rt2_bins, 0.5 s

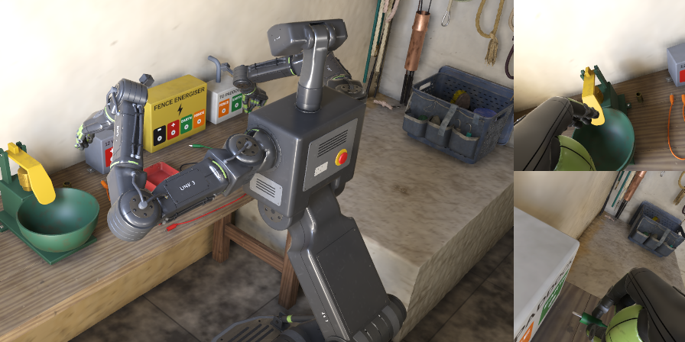R 594 -435 57, 21 -3 -98, -1 -100 3, 0, tips 15 36 124, 16 57 125, 7 45 63, -10 43 56, -22 42 51. L 352 370 323, 5 -17 -98, -94 -35 1, 96, tips 15 12 123, 21 -106 124, 4 -106 125, -13 -107 122, -28 -104 102. Base. Camera -811 1178 1181, 54 -64 -55, -73 -67 8

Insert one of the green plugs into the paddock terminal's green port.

0 142 128 129 128 129 125 255 128 128 128 128 128 128 128 128 128 128 128 128 128 128 128 128 128 128 128 128 128 0 128 128 128 128 128 128 128 128 128 128 128 128 128 128 128 128 128 128
